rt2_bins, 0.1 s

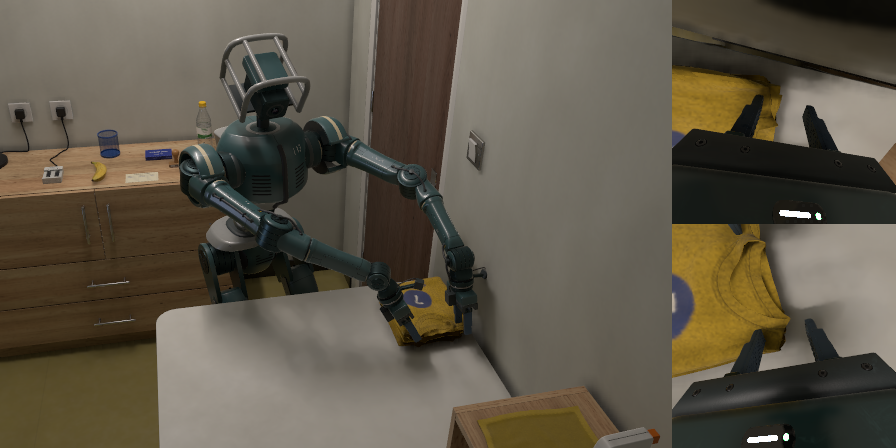R 608 142 848, 31 40 -86, 92 -35 17, 55. L 661 284 848, 19 4 -98, 92 -35 17, 55. Base. Camera 1692 -899 2077, -70 50 -51, 56 83 3

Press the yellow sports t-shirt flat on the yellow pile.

0 129 128 128 128 128 128 128 129 128 128 128 128 128 128 128 128 128
